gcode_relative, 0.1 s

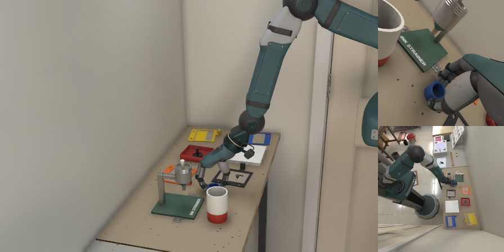R 538 251 23, 0 0 -100, 90 44 0, 32, tips 15 23 124, 24 70 125, 6 70 125. Camera -66 1324 743, 50 -78 -39, -85 -52 -4

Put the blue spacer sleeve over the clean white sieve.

G91 G1 X0.1 Y0.1 Z6.8 A0.0 B0.0 C0.0 S17.0
